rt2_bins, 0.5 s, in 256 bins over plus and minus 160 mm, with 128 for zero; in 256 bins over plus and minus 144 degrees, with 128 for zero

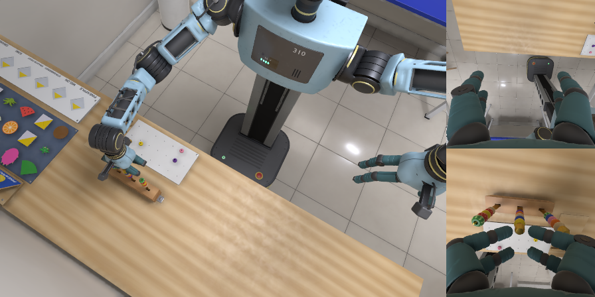R 574 -301 170, 0 -1 -100, 6 -100 1, 19, tips 19 -18 109, 19 18 109, -19 17 109, -19 -17 109. L 404 341 518, 0 0 -100, 0 -100 0, 112, tips 19 66 131, 19 -66 131, -19 -66 131, -19 66 131. Base. Camera 716 68 1078, -36 -12 -93, -47 88 6

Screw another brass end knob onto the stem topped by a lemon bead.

0 139 118 129 128 128 183 212 128 128 128 128 128 128 128 128 128 128 128 128 128 128 128 128 128 128 0 128 128 128 128 128 128 128 128 128 128 128 128 128 128 128
